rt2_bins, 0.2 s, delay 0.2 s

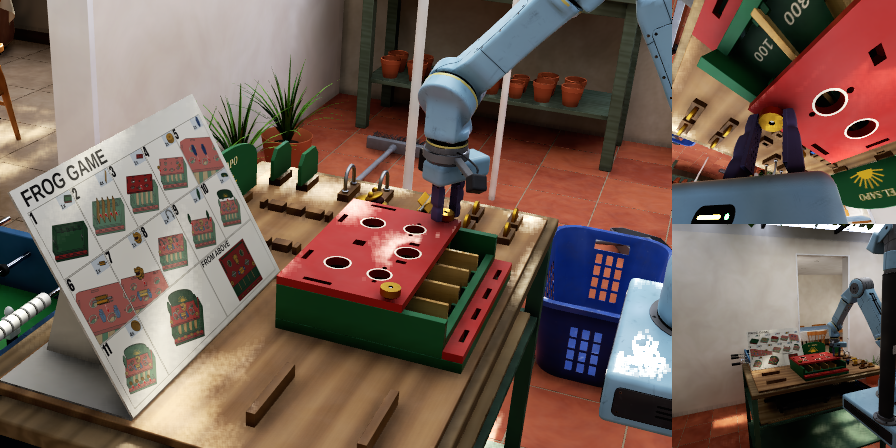R 474 64 112, 0 0 -100, 54 84 0, 25. Camera 147 1438 730, 31 -85 -42, -93 -36 5

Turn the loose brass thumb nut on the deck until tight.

0 129 124 128 129 128 42 255
